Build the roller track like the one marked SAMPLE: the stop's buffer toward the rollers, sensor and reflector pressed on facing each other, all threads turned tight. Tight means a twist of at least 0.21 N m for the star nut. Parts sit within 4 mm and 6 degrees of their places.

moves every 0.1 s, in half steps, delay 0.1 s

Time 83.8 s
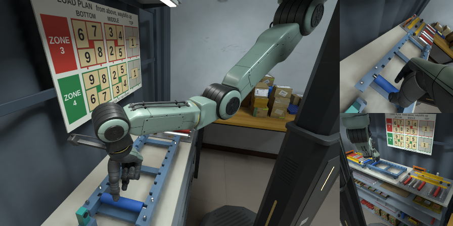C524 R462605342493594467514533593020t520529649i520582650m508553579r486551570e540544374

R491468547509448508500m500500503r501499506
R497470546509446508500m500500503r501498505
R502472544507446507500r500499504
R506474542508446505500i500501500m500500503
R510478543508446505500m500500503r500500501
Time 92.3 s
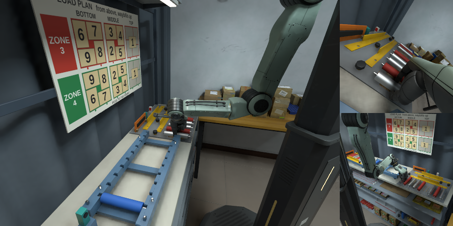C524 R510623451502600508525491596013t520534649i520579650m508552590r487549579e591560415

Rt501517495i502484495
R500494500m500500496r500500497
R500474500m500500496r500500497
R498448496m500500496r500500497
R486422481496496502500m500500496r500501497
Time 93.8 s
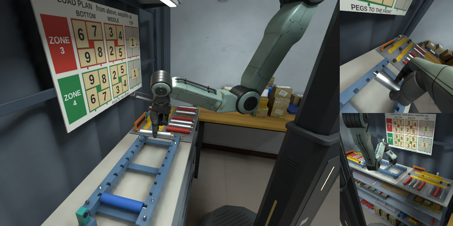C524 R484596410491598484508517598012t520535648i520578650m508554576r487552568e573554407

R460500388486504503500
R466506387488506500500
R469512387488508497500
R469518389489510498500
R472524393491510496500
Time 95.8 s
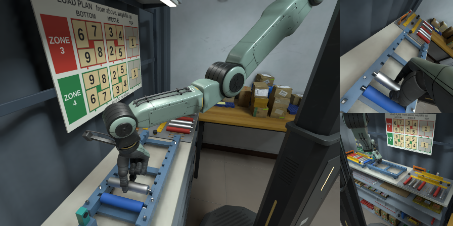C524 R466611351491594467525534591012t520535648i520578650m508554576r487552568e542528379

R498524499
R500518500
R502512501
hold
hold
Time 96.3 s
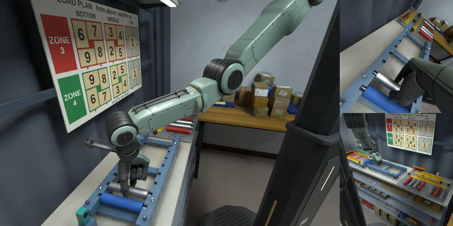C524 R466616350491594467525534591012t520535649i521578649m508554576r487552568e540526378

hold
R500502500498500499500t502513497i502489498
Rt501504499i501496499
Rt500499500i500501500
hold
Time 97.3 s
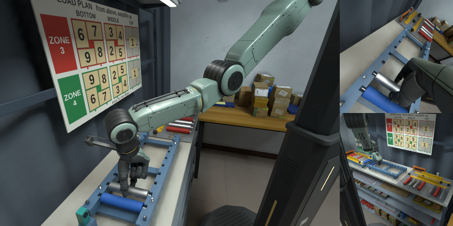C524 R466613351491594466525535590017t520531649i520582650m508554576r487552568e541527379

R513458532502502501500m500499504r500499503
R520474558t500499500m500499508r500497507
R526492581501502503500i500501500m500498509r500497508
R532502597501502503500m500500503r500499507
R537502608501504503500m500500503r500500505
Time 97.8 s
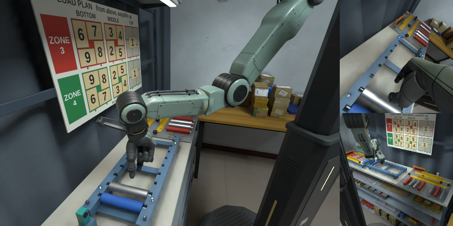C524 R470606363490594467525534590019t520529649i520582650m508552584r487549574e551539388

R538500613503504502500m500500503
R538498613504502501500
R540498612506502499500m499500503r500500501
R541498613507502500500
R540496612507502500500m500501502
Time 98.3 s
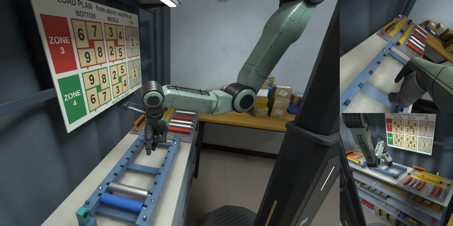C524 R482606396487595470527532591019t519529649i520583650m508551588r487549579e566551403

R541494610508502498500m500501501
R541494610511502498500
R541496610512502496500
R541498610514502497500
R542500608515500495500
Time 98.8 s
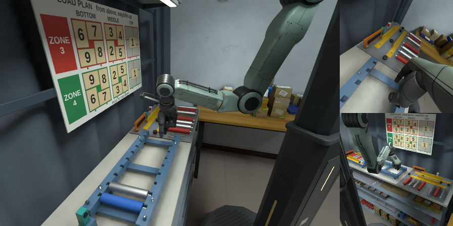C524 R492604423488597477529526592020t519529649i520583650m508552589r487549580e579557413

R545504608516500494500
R543508607516500494500
R543514607516498494500
R546518606519496493500
R546526599519496493500
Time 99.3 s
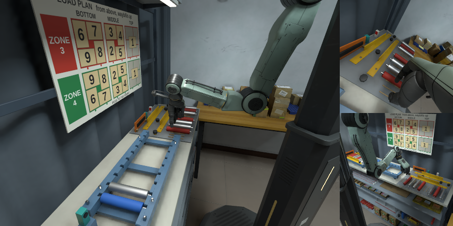C524 R505606453494599489529512595020t519529649i520583650m508552589r487549580e588559417

R542532589517496492500
R534534572514496493500
R526530552512496496500
R515522531508498498500
hold
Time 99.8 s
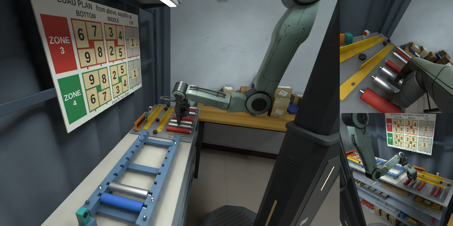C524 R516615476500600502525498597020t519529649i520583650m508552589r487549580e594560419

hold
hold
hold
hold
R502510501
R502522501
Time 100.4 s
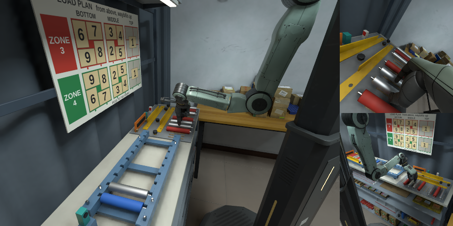C524 R516615477501600503525497597020t519529649i520583650m508552589r487549580e595560419

R502530501
R500530500
R500524500
R500516500
hold
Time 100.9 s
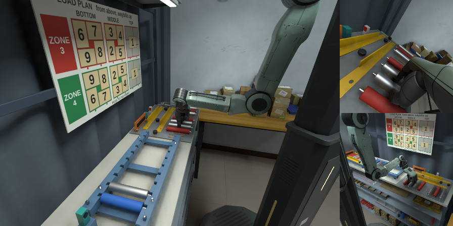C524 R517622477501600503525497597019t520529649i520583650m508552589r487549580e595560419

hold
hold
Rt500501500i499500500
Rt500504500i500496500
Rt500508500i501493500
Rt500506500i501491500
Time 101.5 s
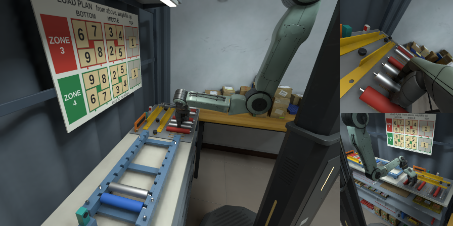C524 R517623477500600503525497597016t520532648i520581650m508552589r487549580e595560419

Rt500502499i500498499
Rt501508497i501493497m500500497r500500497
Rt502515495i502487495m500500496r500500496
R500500500
R500494500t501515496i502486496m500500496r500500497
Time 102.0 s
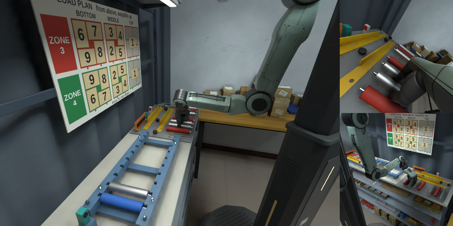C524 R517623477501600503525497597012t520534648i521578649m508553588r487549578e595560419

R500474500i502487497m500500496r500500497
R496448495m500500496r500500497
R484428473499498502500m500500496r500501497
R469424449495496504500i502486496m500500496r500501497
R454436427492494505500
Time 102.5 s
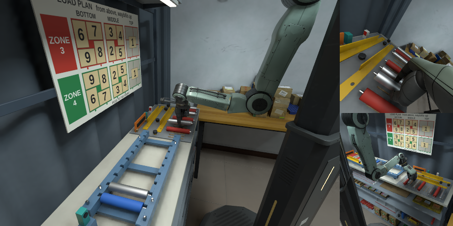C524 R515613475500600503525497597011t519535648i521578650m508553581r487549572e595560419

R447452413490494505500m500501497r500501497
R445466402487494506500
R444474399486494507500
R445480397486494507500m500501499r500501499
R446482396486496507500
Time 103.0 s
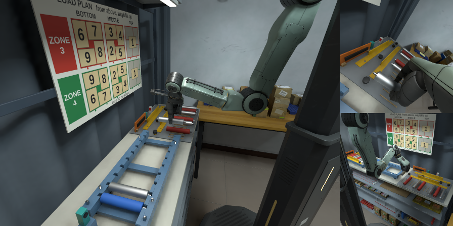C524 R502601453495600495520506598012t519535648i521578650m508554577r487550568e587559416

R449486395487496506500
R450490394487496506500
R451490392485498505500
R455492392485500505500
R459494390486502503500
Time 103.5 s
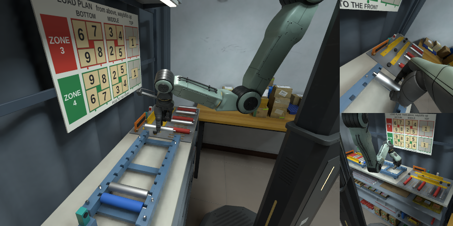C524 R487597424489598484516518597012t519535648i521578650m508554576r487551568e575556411

R462498389487502501500
R463502388486502500500
R466508387487502498500
R469514387489504498500
R472522389491506496500
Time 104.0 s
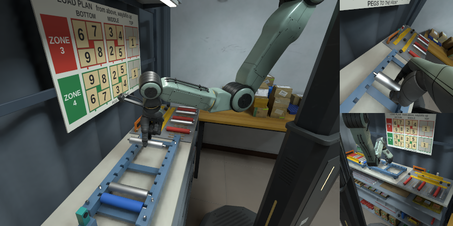C524 R476597394487595473517529594012t519535648i521578650m508554576r487551568e563549401

R478530398492506495500
R482536410494504494500t503514497
R488534435496502495500
R493526460498502496500
R499516480
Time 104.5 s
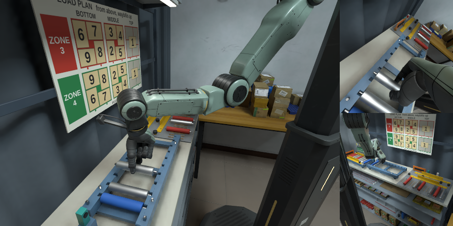C524 R469605366490594468523533591012t520535648i521578650m508554576r487551568e550539389

R501504496
hold
hold
hold
hold
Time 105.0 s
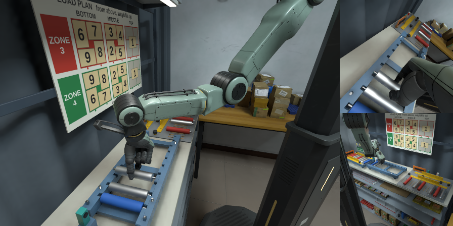C524 R469608362491594467524534591012t521535648i521578650m508554576r487551568e549537387

R500504500498502499500
R501508498
R501516498500502500500
R501522498
R500526500
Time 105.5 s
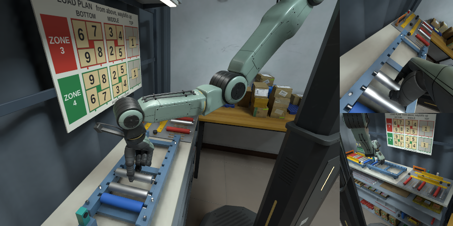C524 R469611361491594467525534591012t521535648i521578650m508554576r487551568e548537387

R502524501
R502518501
R502512501
hold
hold
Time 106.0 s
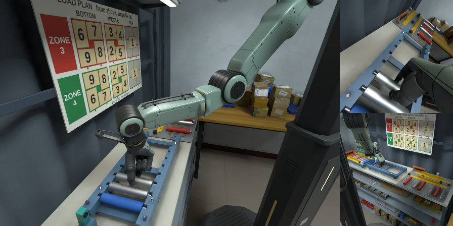C524 R469616361491594467525534590012t520535648i521578649m508554576r487551568e547536386

hold
R500504500t501507498i501493498
Rt500501500i500500501
Rt500499500i500501500
hold
R502502501t500499500i500501500
R501496503i500501500
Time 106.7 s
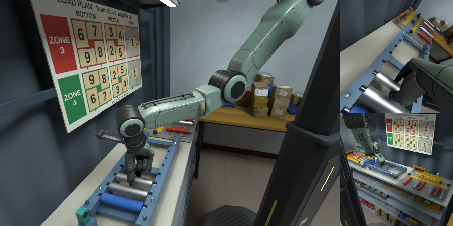C524 R469616361491594467525534590015t520533648i521580650m508554576r487551568e547536386

R501482503t501497500i500502500
R502466504i500501500
R506454516t500499500
R510454535503498499500t499499500m500499505r500498505
R522470569503496499500t499499500i499501500m500499507r500499506
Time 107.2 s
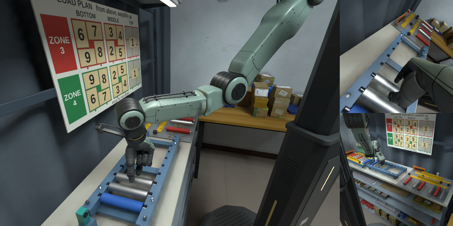C524 R469611362491594467525534590018t521530649i521581650m508554576r487551568e549538388

R531486599504496501500m500500507r500499506
R536494614507496500500i499501500m500500504r500499506
R537492615507496500500i500501500m500500503r500499505
R538492613509498501500m500500503r500499504
R538494613512498500500
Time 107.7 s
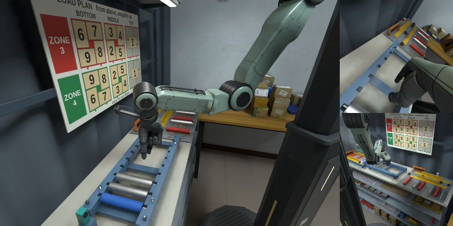C524 R477605386492595470522531593019t520530649i520583650m508553584r487549577e562549400

R540494612513498499500m500500503
R540494612513500499500
R541496613514500500500m500500502
R542496611516500498500m500500502
R543498609518502498500
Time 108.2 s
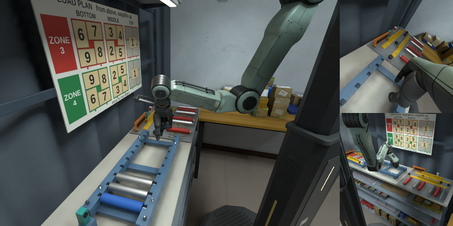C524 R489603419492598480521521596020t520530649i520584650m508553588r487548579e576556411

R543502609518502498500
R543506609518502498500
R545508608518504498500
R546514606518504495500
R546520606518504495500
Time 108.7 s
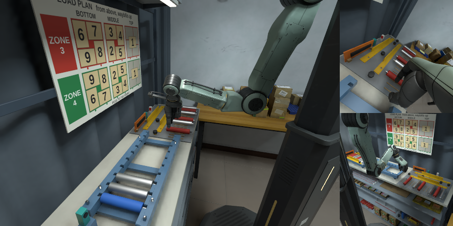C524 R500603447494600494522507597019t520530649i520584650m508553589r487548579e587559416

R546526606515504495500
R547532604513502494500
R543534599510502495500
R538532589508502495500
R530528567505500496500
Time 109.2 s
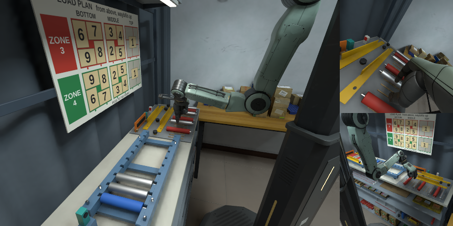C524 R515611478500600506525494597019t520530649i520584650m508553589r487548579e593560419

R520520546504500498500
R511512524
R502504508503500499500
R500500500
hold
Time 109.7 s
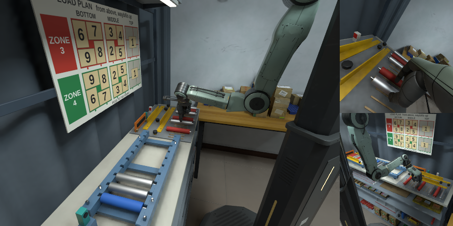C524 R520615489502600508526492596019t520530649i520584650m508553589r487548579e594560421

hold
hold
R500512500
R500522500
R500528500
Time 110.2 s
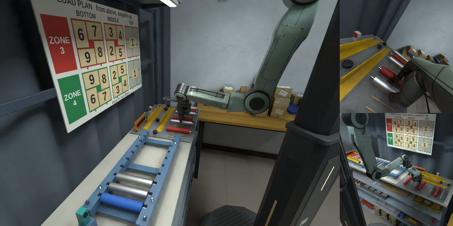C524 R520617489502600508526491596019t520530649i520584650m508553589r487548579e594560421

R500530500
R501524498
R500516500
hold
R500502500
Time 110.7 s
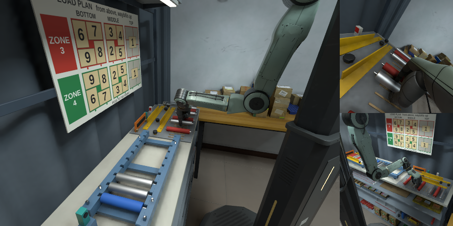C524 R520623489502600508525491596019t520530649i520584650m508553589r487548579e594560421

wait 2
Rt500503500i500497500
Rt500506500i501494500
Rt500509500i501491500
Rt500499500i500498500
Rt500504498i500495498m500499499r500500499
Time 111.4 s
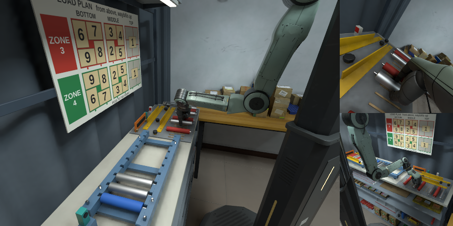C524 R520623489502600509525491596013t520534649i521580650m508553589r487548579e594560421

Rt501511496i501489496m500499496r500500496
Rt501515496i502486496
Rm500500496r500500496
R499486497t501515496i502486496m500500496r500500497
R497462493m500500496r500500497
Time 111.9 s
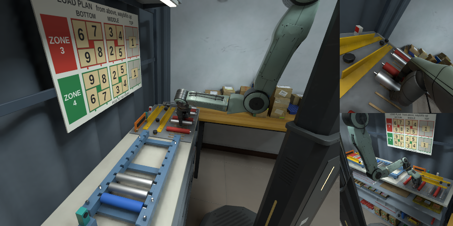C524 R520623489502600508526491596011t520535648i520578649m508552585r487548575e594560421

R488446475499500502500m500500496r500501497
R470440447498498503500m500500496r500501497
R456446421497498505500
R447456409494498506500m500500497r500501497
R445466402492496505500
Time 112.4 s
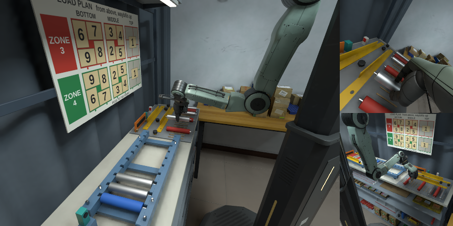C524 R514610478499600508525493597011t520535648i520578649m508552579r487549570e593560419

R443470401492496505500m500501498r500501498
R443474401491496506500
R444476399490498505500
R446478396488498504500
R446480396488496504500
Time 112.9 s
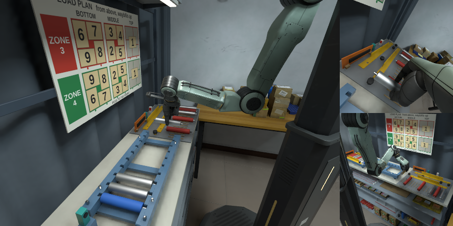C524 R496602448494600500522501597012t520535648i520578649m508553576r487551568e584558416

R448484397488496504500
R448486397486498503500
R450488394483500504500
R453492393483498504500
R457496393484498502500
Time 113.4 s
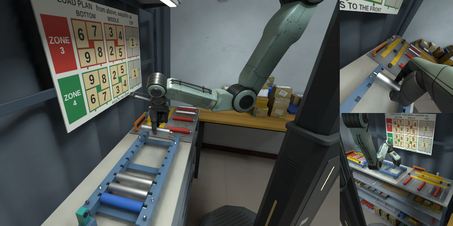C524 R482598419490599489520513597012t519535648i520578649m508553576r487551568e570554409

R458500392483500501500
R462506389483500501500
R469512389483500501500
R480520394482502498500
R489528402483504496500
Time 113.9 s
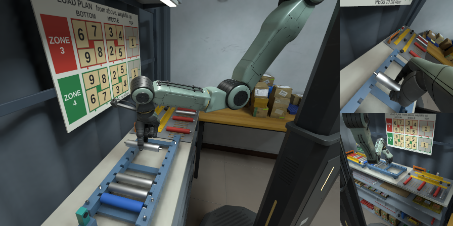C524 R472600389490596475520527594012t519535648i520578649m508553576r487551568e558547400

R498532422488504497500
R503530447492504497500
R506522473494502498500
R504508491
hold
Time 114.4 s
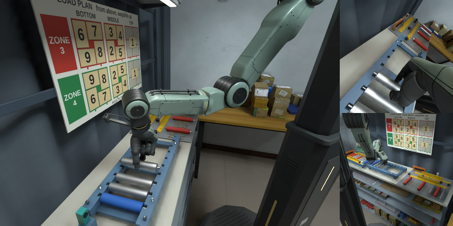C524 R471608373492594468524533591012t519535648i520578649m508553576r487551568e553542393

hold
hold
hold
R498504499500502500500
R498510499498504499500
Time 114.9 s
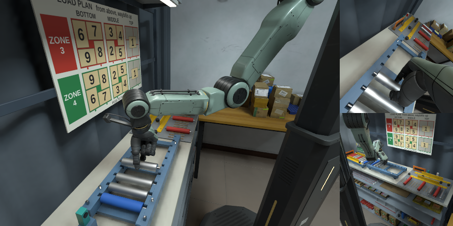C524 R472608373492594467524534591012t519535648i520578649m508553576r487551568e554543393

R500516500
R500522500
R500526500
R500524500
R502518501
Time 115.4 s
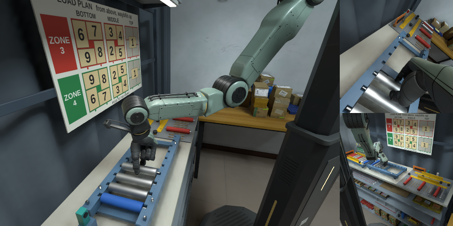C524 R471613372492594466525535590012t519535648i520578649m508553576r487551568e553542393

R502512501
hold
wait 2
R500502500t501507498i501493498
Rt501500500i500499500
Rt500499500i500501500
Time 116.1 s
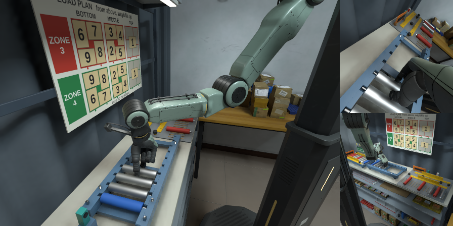C524 R471616373491594466525535590012t519534648i520578649m508553576r487551568e552542393

hold
R502500501t500499500i500501500
R502498501i500501500
R502482501i500501500
R502464504
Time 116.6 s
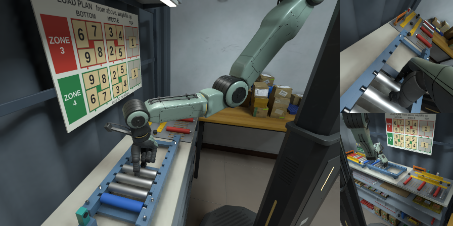C524 R472616373491594466525535590016t519532648i520581650m508553576r487551568e553542393

R505454518502500501500
R513456539504500501500t500498500m500499504r500499503
R525472571504498501500i500501500m500500507r500499506
R537490601507498500500t500498500i500502500m500500507r500498508
R542496615509500501500t500498501m499500507r500499507
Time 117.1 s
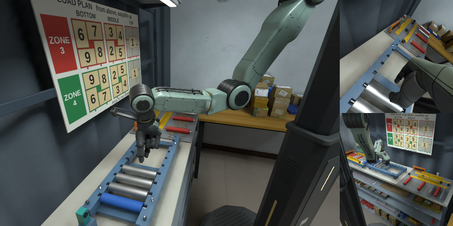C524 R476606385491595469525532591017t519531648i520581650m509553582r487549572e558546398

R543496614510500499500m499500506r500499505
R547498612513498499500m500499504r500500503
R548498610514498500500m500500503r500500502
R548498610516498498500
R550500611516498498500
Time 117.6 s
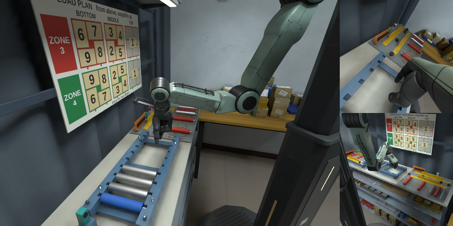C524 R489605416491597479523523595020t519529649i520583650m508552589r487548579e573555409

R552502610517500496500
R554506607519500496500
R554512604520500494500
R555520603520500491500
R549530597517502492500
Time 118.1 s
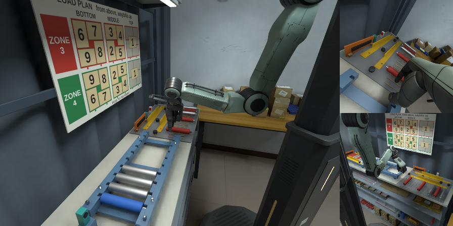C524 R502606443495600492523509597020t519529649i520583650m508552589r487548579e587559415

R543538588516504494500
R531536566510502495500
R519528544507502497500
R511516524504502498500
R503506509
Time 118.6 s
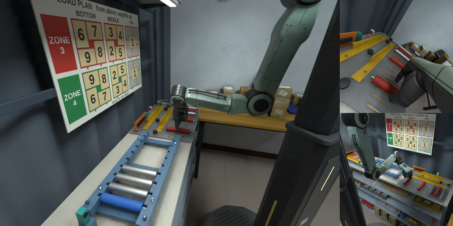C524 R513615464501600502526498597020t519529649i520583650m508552589r487548580e594560417

hold
hold
hold
R498510499
R498522499
R499528502502500501500
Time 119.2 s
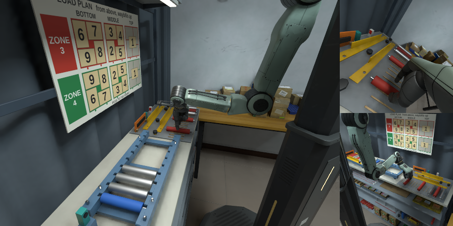C524 R513616464501600503526497597020t519529649i520583650m508552589r487548580e594560417

R499530502
R500524500
R501516498
hold
hold
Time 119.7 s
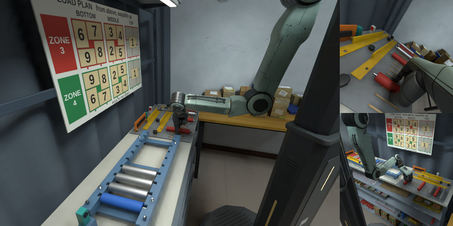C524 R513623464501600504526496597020t519529649i520583650m508552589r487548580e593560417

hold
Rt500505500i499499501
Rt500508500i500495501
Rt500506499i500492500
Rt500500499i501493500
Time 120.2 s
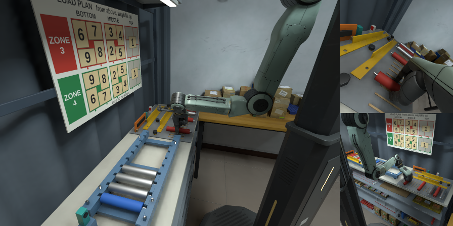C524 R513623464501600504526496597015t519533649i520582651m508552589r487548580e593560417

Rt501504499i501495499
Rt501511497i501490497m500500497r500500498
Rt502518495i502485495m500500496r500500496
Rt501519495i502484495
R497488498m500500496r500500496
